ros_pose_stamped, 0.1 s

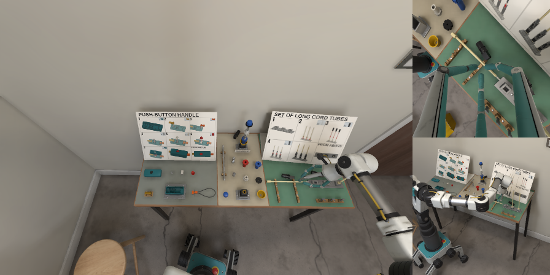R 618 -348 72, -1 38 -93, 49 -80 -33, 19, tips 0 -16 200, 14 8 199, -14 8 200. Base. Camera 146 12 1011, 51 17 -84, 32 -95 -1
pose: {position: {x: 0.6179, y: -0.3475, z: 0.0721}, orientation: {x: -0.949, y: -0.251, z: -0.042, w: 0.187}}
gripper: {position: 0.0194}
thumb: {thumb_x: 0.0000, thumb_y: -0.0163, thumb_z: 0.1996}
index: {index_x: 0.0138, index_y: 0.0082, index_z: 0.1993}
middle: {middle_x: -0.0139, middle_y: 0.0079, middle_z: 0.1996}
base: {forward: 0.0000, left: 0.0000, turn_left: 0.000}

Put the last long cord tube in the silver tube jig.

pose: {position: {x: 0.6056, y: -0.3048, z: 0.0615}, orientation: {x: -0.926, y: -0.225, z: -0.068, w: 0.296}}
gripper: {position: 0.0193}
thumb: {thumb_x: 0.0000, thumb_y: -0.0165, thumb_z: 0.1996}
index: {index_x: 0.0140, index_y: 0.0082, index_z: 0.1993}
middle: {middle_x: -0.0143, middle_y: 0.0080, middle_z: 0.1996}
base: {forward: 0.0001, left: 0.0000, turn_left: 0.000}
